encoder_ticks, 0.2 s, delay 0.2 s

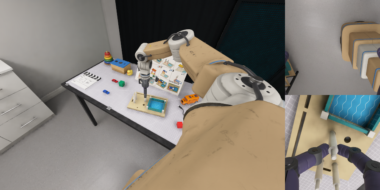R joints 94 51 -119 66 -67 14 -26, 410 -494 838, -4 2 -100, -67 74 4, 6, tips 0 -11 144, 0 12 145. L joints 144 32 -134 87 -84 43 -141, 404 355 1135, 0 0 -100, 0 -100 0, 126, tips 0 75 146, 0 -74 147. Torso joints 510. Base. Head -50 45. Camera 74 -63 1382, 45 -54 -71, -77 -64 0
3112,2628,691,2794,1286,2205,1756,6,0,-11,144,0,12,145,3691,2409,518,3034,1094,2542,449,126,0,75,146,0,-74,147,510,0,0,2048,1480,2559

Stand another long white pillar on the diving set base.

3096,2622,691,2783,1300,2205,1755,0,0,17,127,0,-32,112,3691,2409,518,3034,1094,2542,449,126,0,75,146,0,-74,147,510,0,0,2048,1482,2558
